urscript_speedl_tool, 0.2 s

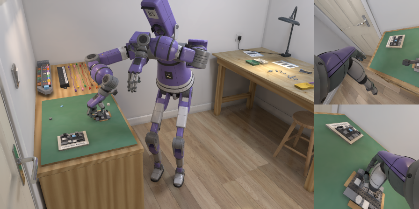R -348 742 1295, 0 100 0, -89 0 -45, 4, tips 18 33 107, 18 59 109, 6 44 63, -10 42 56. L -114 516 1228, 0 100 0, 31 0 95, 96, tips 15 12 123, 21 -106 124, 4 -106 125, -13 -107 122. Base. Camera 766, 0 46 89, 100 0 0

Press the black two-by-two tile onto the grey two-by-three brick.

speedl(in_tool([0.000, 0.000, -0.013, 0.00, 0.00, 0.00]), a=5) # right
rq_move(255) # right
set_thumb([0.000, 0.000, 0.000]) # right
set_index([0.000, 0.000, 0.000]) # right
set_middle([0.000, 0.000, 0.000]) # right
set_ring([0.000, 0.000, 0.000]) # right
speedl(in_tool([0.000, 0.000, 0.000, 0.00, 0.00, 0.00]), a=5) # left
rq_move(0) # left
set_thumb([0.000, 0.000, 0.000]) # left
set_index([0.000, 0.000, 0.000]) # left
set_middle([0.000, 0.000, 0.000]) # left
set_ring([0.000, 0.000, 0.000]) # left
set_base([0.000, 0.000, 0.00])
